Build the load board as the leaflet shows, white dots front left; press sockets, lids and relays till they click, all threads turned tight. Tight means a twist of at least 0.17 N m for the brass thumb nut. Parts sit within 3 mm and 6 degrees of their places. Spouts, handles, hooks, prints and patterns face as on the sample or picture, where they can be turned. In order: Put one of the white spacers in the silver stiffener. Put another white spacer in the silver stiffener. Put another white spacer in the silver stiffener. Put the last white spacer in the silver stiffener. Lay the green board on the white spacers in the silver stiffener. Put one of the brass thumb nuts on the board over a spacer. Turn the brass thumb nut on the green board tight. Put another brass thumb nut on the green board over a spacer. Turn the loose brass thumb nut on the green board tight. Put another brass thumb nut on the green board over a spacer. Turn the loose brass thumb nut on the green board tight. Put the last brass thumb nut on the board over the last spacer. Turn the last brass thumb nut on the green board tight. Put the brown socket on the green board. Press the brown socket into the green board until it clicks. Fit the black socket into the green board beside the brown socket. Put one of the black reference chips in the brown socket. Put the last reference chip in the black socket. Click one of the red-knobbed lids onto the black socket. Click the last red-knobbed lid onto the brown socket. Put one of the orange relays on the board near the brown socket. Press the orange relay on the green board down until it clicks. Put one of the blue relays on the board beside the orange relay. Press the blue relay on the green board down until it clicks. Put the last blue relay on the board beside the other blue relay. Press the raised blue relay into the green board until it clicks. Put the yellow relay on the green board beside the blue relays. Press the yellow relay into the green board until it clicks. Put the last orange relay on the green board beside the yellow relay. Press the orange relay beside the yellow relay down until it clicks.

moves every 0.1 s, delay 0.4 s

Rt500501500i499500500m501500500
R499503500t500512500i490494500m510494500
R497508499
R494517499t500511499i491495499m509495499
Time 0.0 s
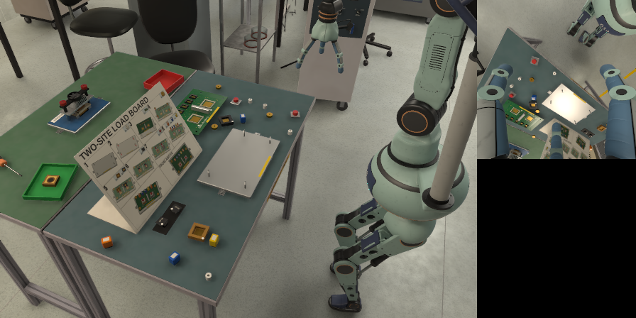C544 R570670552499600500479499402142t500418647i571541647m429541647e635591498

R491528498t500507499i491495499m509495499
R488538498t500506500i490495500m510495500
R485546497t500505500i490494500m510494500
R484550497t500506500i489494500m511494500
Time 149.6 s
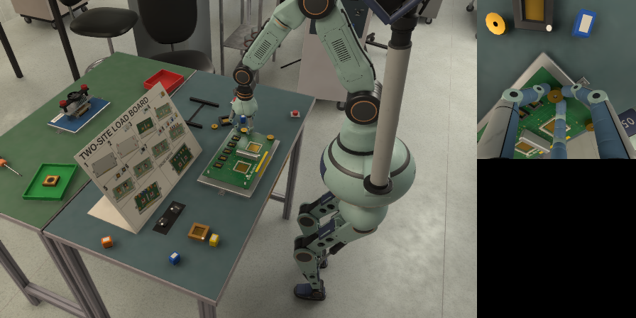C544 R504737542500600500599500487025t500479646i514511645m486517646e554605526

hold
hold
R500499500
hold
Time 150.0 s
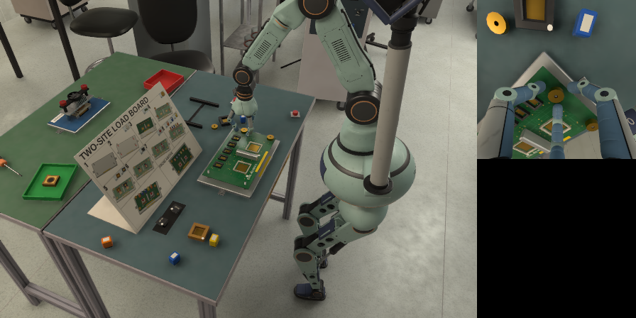C544 R504737542500600500599500488042t500471647i525515646m474515646e554605526

hold
R500500500500499500500
R500500500500496500500
R500500500500491500500
R500500500500482500500
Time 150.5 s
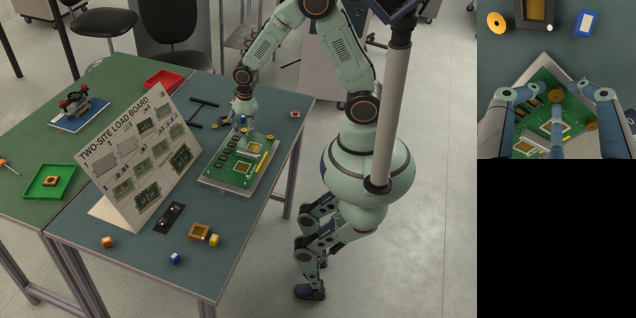C544 R504737542500600500599500488041t500471647i525514646m475515646e554605526

R500500500500473500500
R500500499500465500500
R500501499499460500500
R500501500499457500500
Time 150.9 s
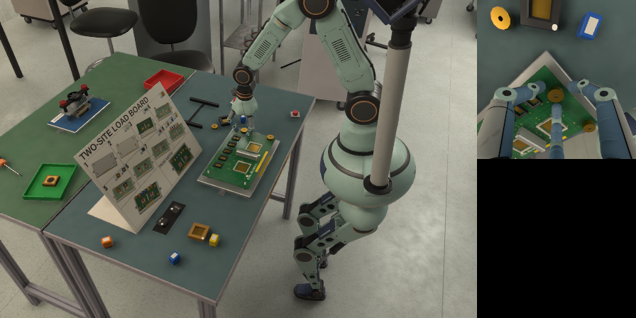C544 R504737542500600500600500503041t500471647i525514646m475515646e554605526

R500500500500456500500
R500500500500456500500
R500500500500456500500
R499500500500456500500
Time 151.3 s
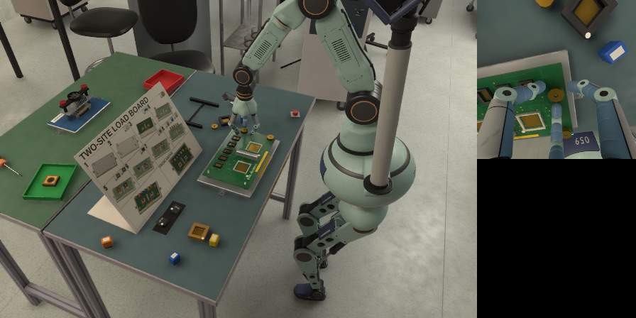C544 R504737542500600499581501558041t500471647i525514646m475515646e554605526

R499500499500455500500
R500501499500455500500
R500501500500456500500
R500500500500457500500
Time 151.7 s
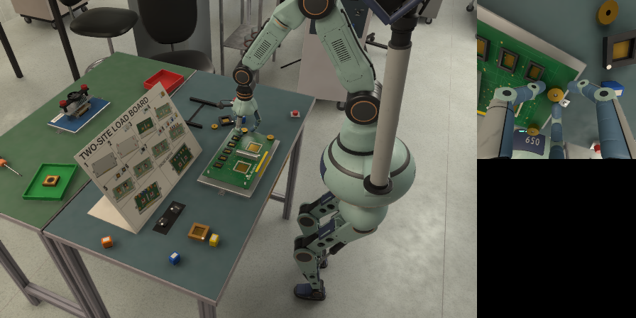C544 R504737542500600500528500596041t500471646i525514646m475515646e554605526

R500500500499457500500
R500500500499462500500
R500500500500469500500
R500500500500478500500
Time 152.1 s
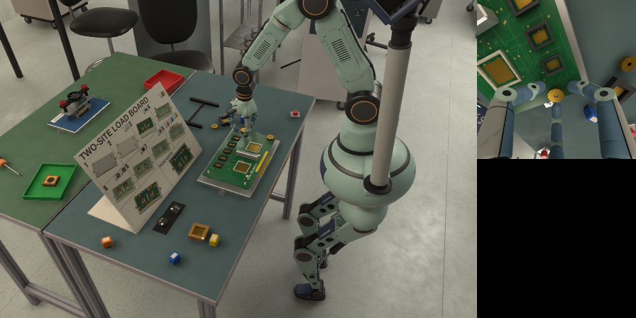C544 R504737541500600500454500589041t500471646i525514646m475515646e554605526

R500501499500487500500t500505500i496498500m503498500
R500501500500494500500
R500500500t500505500i496497500m504498500
Rt500505500i496497500m504498500
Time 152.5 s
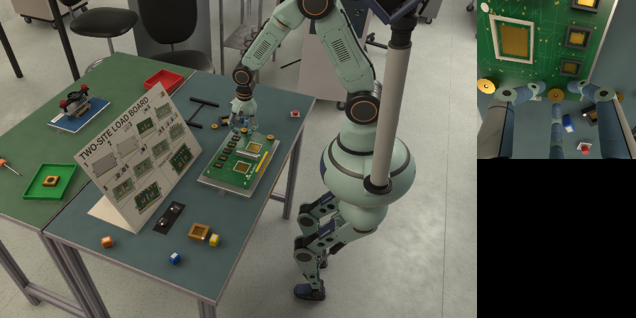C544 R504737541500600499422501562041t500472646i524514646m475515646e554606526

Rt500505500i496497500m504498500
Rt500505500i496498500m504498500
Rt500505500i496498500m504497500
Rt500499500i496498500m504497500
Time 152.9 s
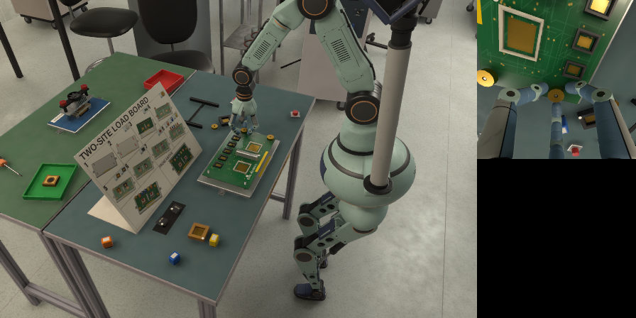C544 R504737541500600499420501560031t500477646i520512646m479513646e554606526

Ri496498500m499500500
Rt500507497i493496497m506496497
Rt500519492i482489489m519489489
Rt500522489i476486483m525486484
hold
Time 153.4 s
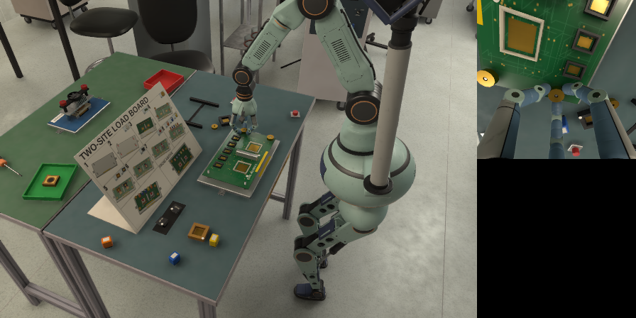C544 R504737541500600499420500560023t500480647i515509647m482510647e554606526

Rm522486486
hold
Ri478487485
Rt500521489i476486483m523485484
R500499500500502500500t500525486i472484479m528482480
R500499500500509500500t500527484i469482476m530481477
R500499500500516500500
R500499500500520500500i469483475
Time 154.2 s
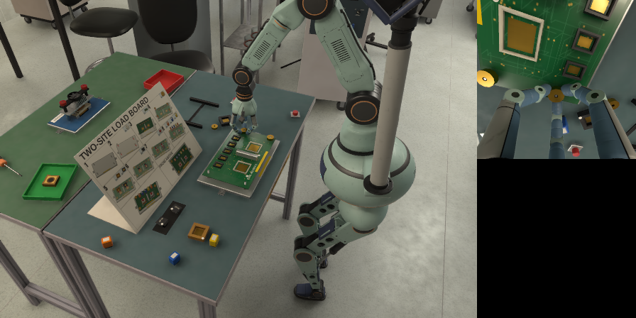C544 R504738541500600499420501560020t500482646i514509646m484510646e554606526

R499499500500521500500i468484476
R499499500500521500500i467486476m527480478
R499499500501521500500i465487475
R499499500501521500500
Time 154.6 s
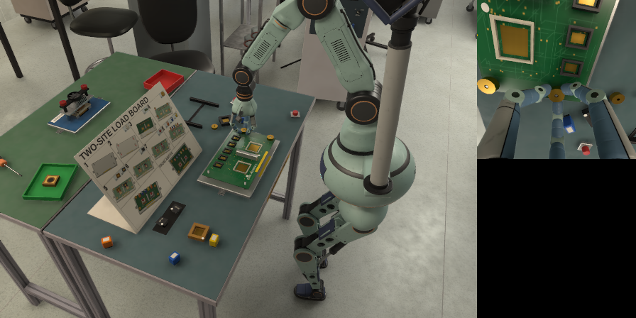C544 R504738541500600499434501575019t500482646i516507646m486511645e554606526

R500499500500521500500i466490476m526477478
R500499501500521500500i466492476m525475477
R500499501500520500500i465494477m524473478
R500499501500520500500i465496477m522471478
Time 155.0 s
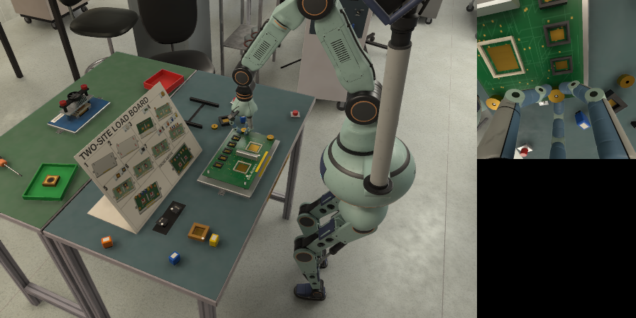C544 R504738541500600499464501593018t500483646i516502645m488514645e554606526

R500499501500521500500i464498477m521469477
R500499501500521501500
R501499501501520501500t501526484i464501477m519467477
R501499501501515500500t501526484i464502478m519465477
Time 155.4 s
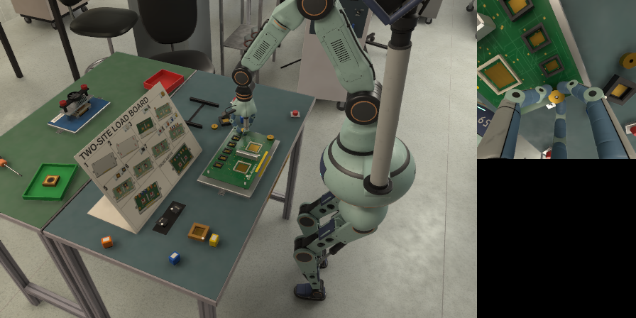C544 R504738541501600499495501600018t500484646i516500645m490516645e553606526

R503499501500510499500t501526484i466505480m519464476
R505499500499508500500t501525485i469508483m519462476
R505499500500507500500t501525484i469509483m519461475
R505499500500507499500t501524485i469511484m518460475
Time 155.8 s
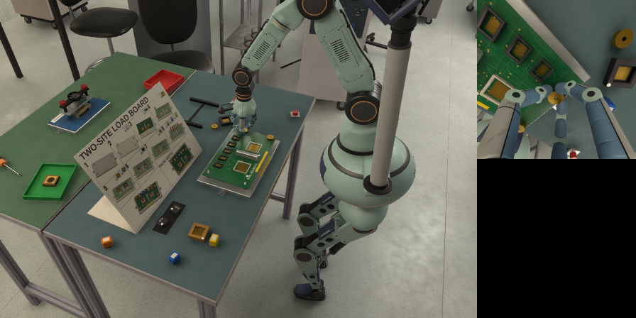C544 R503738541500600500518500598015t500485645i511498642m489517645e553606526

R505499500500508499500t502525485i469512484
R505499500500513500500t502524485m518459474
R506499499500517500500t502524484
R506498500499515500500t502524485
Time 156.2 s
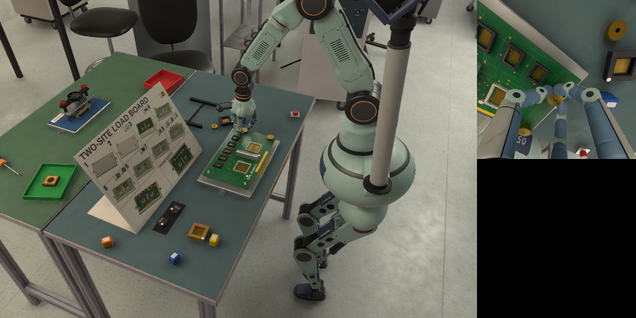C544 R503738541500600500529500596015t500485645i511497642m489517645e553606526

R506498500499510499500t502524485i470513485
R506498500500508499500t502524485
R506498500500507500500t502524485
R505498500500507500500t502524485
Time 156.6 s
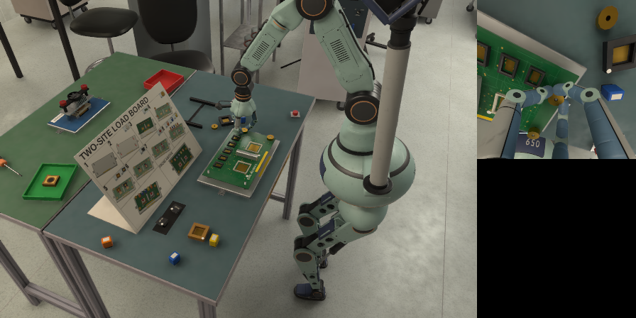C544 R503738541499600499548501588015t500486644i510496642m493520644e553606526

R505498500500508499500t502524485
R505498500500513499500t500522486i475496482m519471479
R506498500500518500500
R506498500500515500500
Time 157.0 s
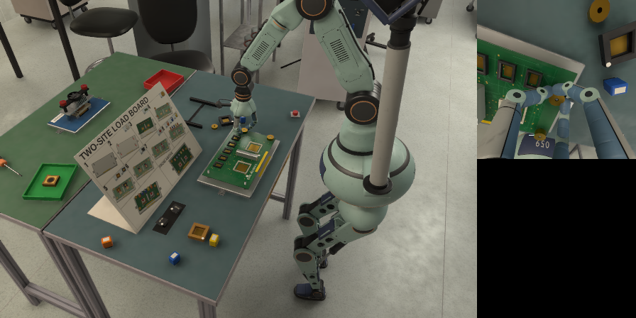C544 R503738541500600499557501582015t500487644i510495642m495521643e553606526

R505498500500510499500i477500485m512472485
R505499500500507499500t500524486i477499486m505477491
R506499500500507499500m502485495
R506500500500507499500i477499485
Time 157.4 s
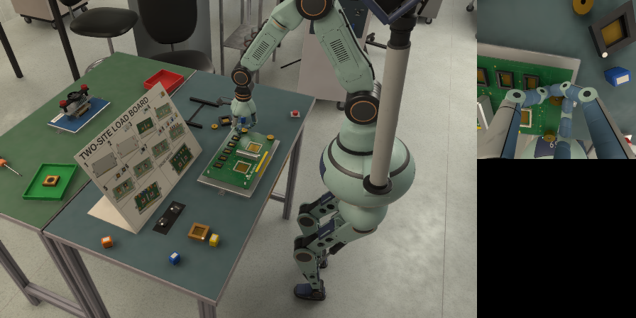C544 R503738541499600499573501569013t500486644i508492639m508516636e553606526

R506500500500507499500t500495502i501513507m483499512
R506500500500512499500i500513507m484499512
R506501500500517499500
R505503500499520499500i497512505m488500509
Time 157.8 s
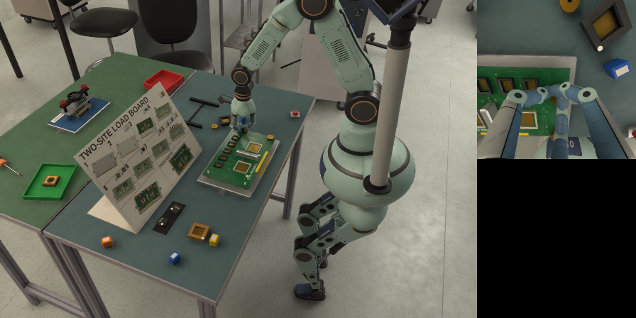C544 R503737541499600500580501560006t500488645i508492639m508506634e553606526

R504505499499520499500i494510503m491501508
R503505499500519499500i492508502m492501507
R503505499500513499500
Rt500502500m493501506
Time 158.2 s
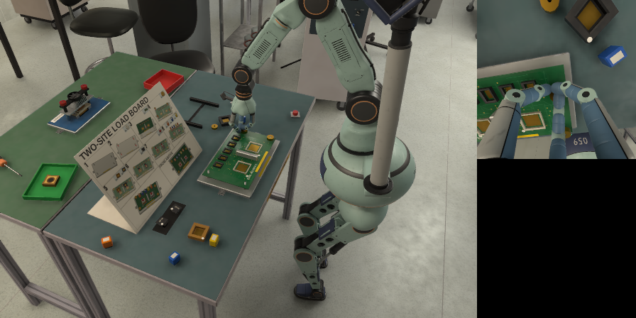C544 R503736542499600499592501539007t500483647i511494645m503502639e554605526

Rt500513494i481502491m503496498
R500500500500500500500t500523488i469496479m514490488
Rt500527483i463492470m520486480
Rt500518489i469495477m517487483
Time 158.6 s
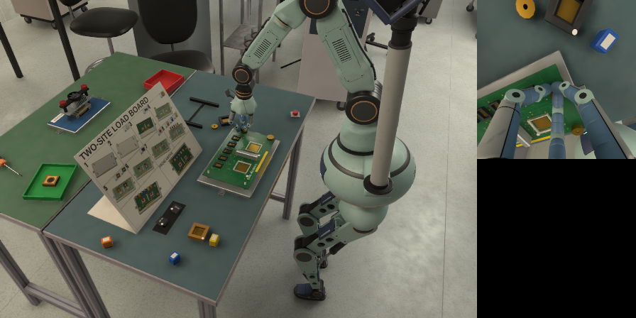C544 R503736542499600500598501521006t500483647i510493646m503501641e555605526

Rt500517489i469495476m516486482
Rt500516488i468495475
Rt500515489i469496476m514486483
Rt500509493i475500484m507490490
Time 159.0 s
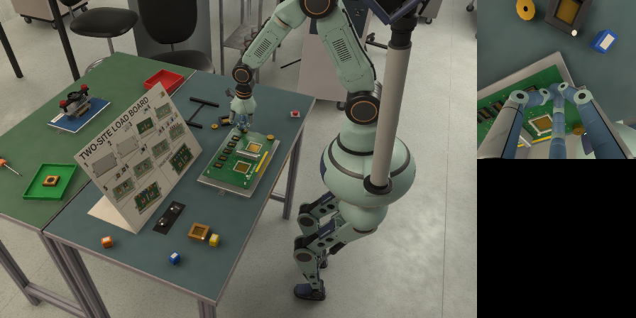C544 R503736542499600500598501520002t500492643i509491644m506502639e555605526

Rt500489503i499515503m484503507
Rt500492503i496513502m487501506
Ri496512501
Rt500507496i482501490m507493494
Rt500519489i471493479m519486483
Rt500522486i467490473m523484477
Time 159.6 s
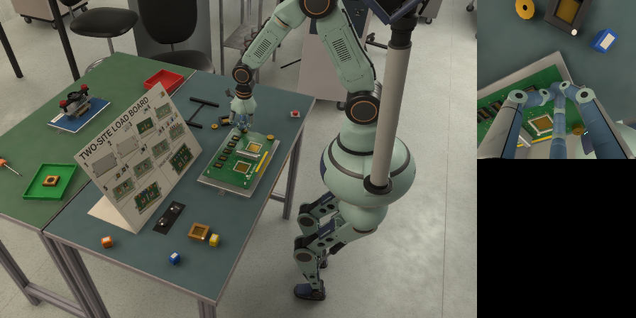C544 R503736542499600500598501520003t500487643i511495645m500503642e555605526

Rt500519489i467491475m521486480
hold
Ri466491475
Ri468490475m518486482
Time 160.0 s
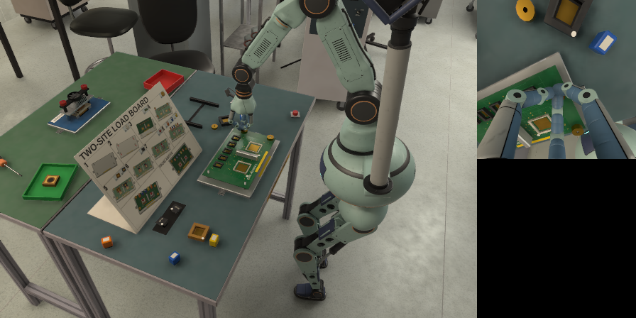C544 R503736542499600500598501520000t500491642i510495644m502502640e555605526

Rt500508494i478496485m508492491
Rt500491501i499508498m487504502
Rt500480504i516518503m472512506
Rt500480504i519519504m471513507
Rt500486503i518519505
Rt500495501i508510502m482509506
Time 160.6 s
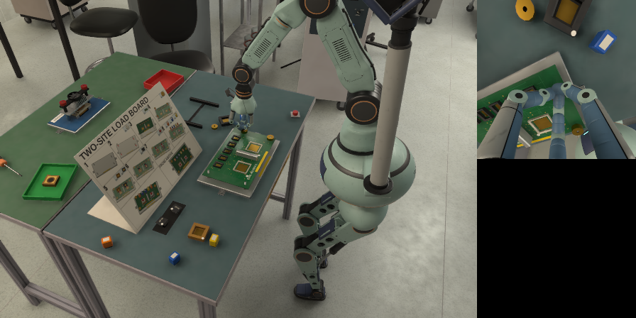C544 R503736542499600500598501520001t500489642i510495643m502503639e555605526

Ri501504500m484508505
Rm484508506
Rt500501500i498499499m483509506
Rm500501500
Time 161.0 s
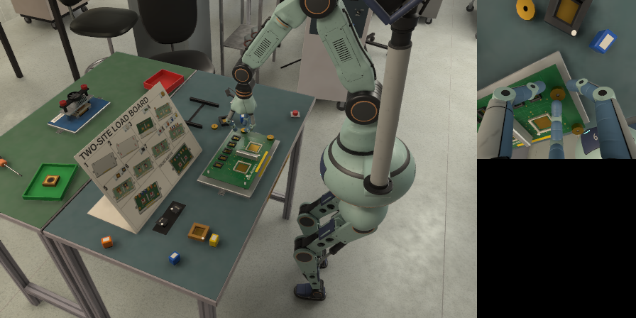C544 R503735542499600500598501521038t500470646i528515647m482510643e555605526

R500499500m506497499
Rt500501500i498499500m508496498
Ri499499500
hold
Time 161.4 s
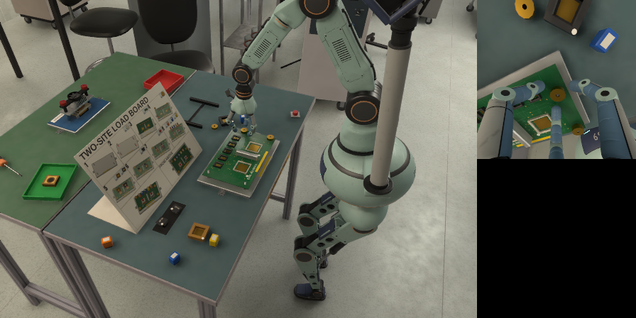C544 R503736542499600500598501521049t500471646i526515647m467518648e555605526

hold
R500500500500496500500
R500500500500490500500
R500501500500481500500
R500501500500473500500
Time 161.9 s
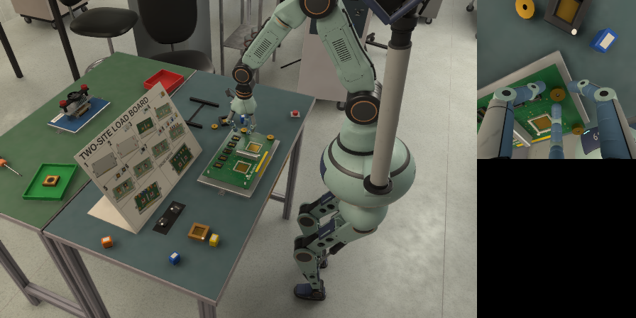C544 R503736542499600500598501521042t500471646i525515647m475514646e555605526

R500501500500465500500
R501501500500460500500
R501501500501457500500
R501501500501456500500
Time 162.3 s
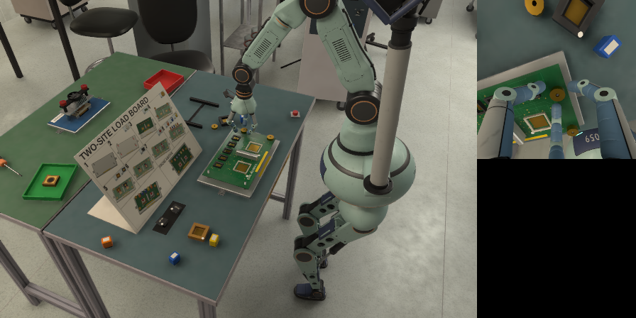C544 R503736542499600500591501541041t500471646i525514647m475514646e555605526

R500501499500456499500
R500501500500456499500
R500502500500456500500
R501502500500456500500
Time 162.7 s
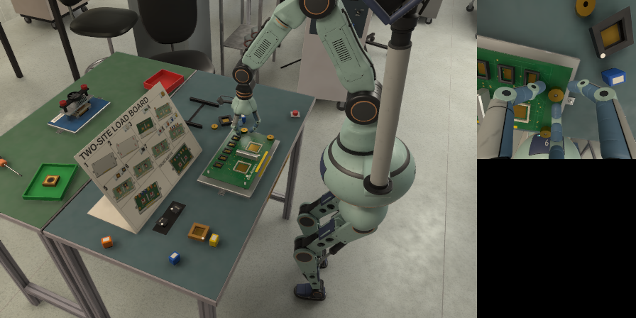C544 R503736542499600500551501586041t500471646i525514647m475514646e555605526

R501501500500456500500
R501501500500457500500
R501501500500463500500
R500501500500469499500
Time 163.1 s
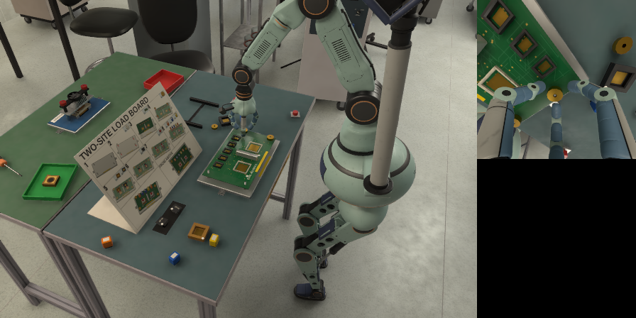C544 R504737541499600500478500598041t500471646i525514647m475514646e554605526

R500501500500478499500
R500500499500487500500t500504500i496497500m504498500
R500500499500494500500
R500500500t500504500i496498500m504498500
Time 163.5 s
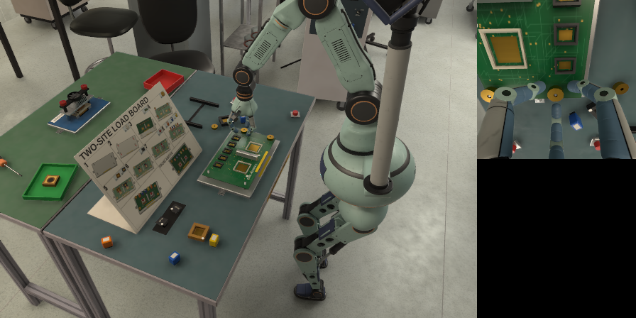C544 R504737541500600500432500574041t500471646i525514647m475514646e554606526

Rt500504500i495498500m504498500
Rt500504500i495498500m504498500
Rt500504500i496497500m504498500
Rt500504500i496497500m504498500
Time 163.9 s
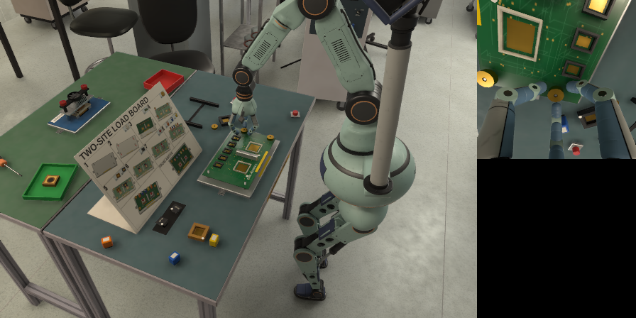C544 R504737541500600500420500560035t500475646i522512647m478513646e554606526

Rt500504500i496497500m504497500
Rt500499500i495497500m504497500
Rt500505498i492496496m507496497
Rt500517491i479488486m520488487
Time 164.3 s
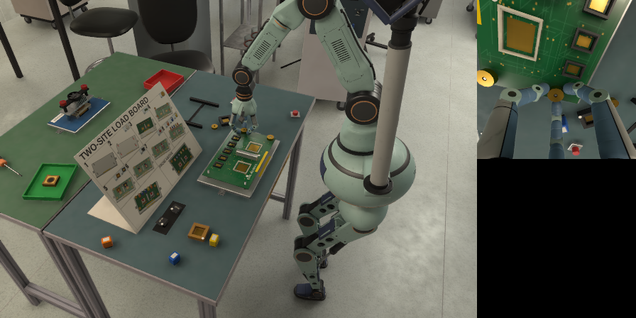C544 R504737541500600500420500560025t500479646i517510647m482511646e554606526

Rt500527485i469482475m531482476
Rt500528483i467481472m532481473
Ri468481473m531481474
hold
Rm530480475
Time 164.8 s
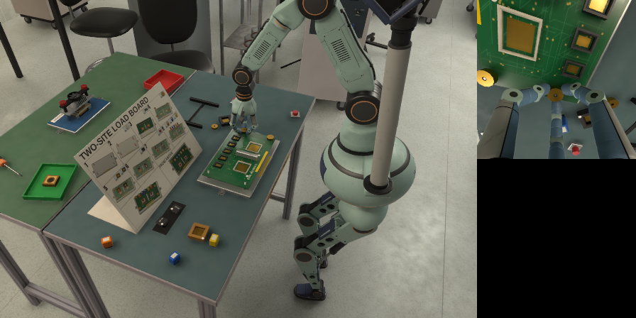C544 R504738541500600500420500560019t500481646i514508646m485509646e554606526

Ri469480474
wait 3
R500498500
Rm529479475
hold
hold
R500499500500509500500
R500499500500518500500
R500498500500520500500
R500498500500521500500i468481473m527476476
R499499499500521500500
R499499499500520501500i465484473m522473477
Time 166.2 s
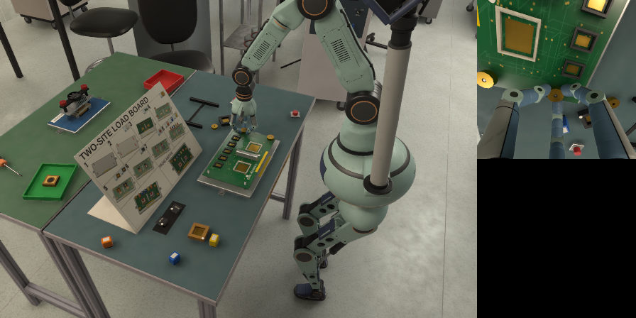C544 R504738541500600500426500567018t500481645i514507646m487510645e554606526

R498498499500516501500i463486473
R500498499500511500500i465488474m520470477
R503499500500508499500t500528483i469491477m519469477
R504499500500507500500i470493478m519468476
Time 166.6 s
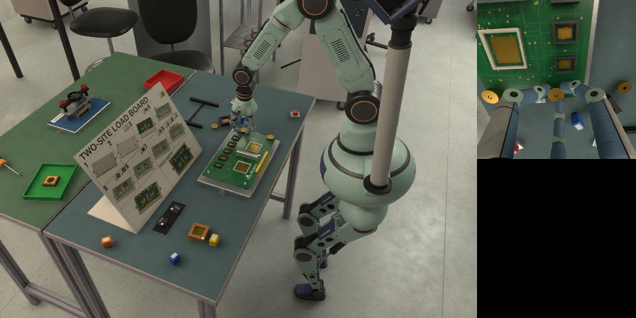C544 R504738542500600499449501586019t500481646i517503646m492513644e554606526

R503498500500507500500t501529482m518467476
R503498500500508499500t501529482i470494479m518466476
R504499500500513499500t501529482i470495479m517465476
R504499500500518500500t501529482i470496480m517463475
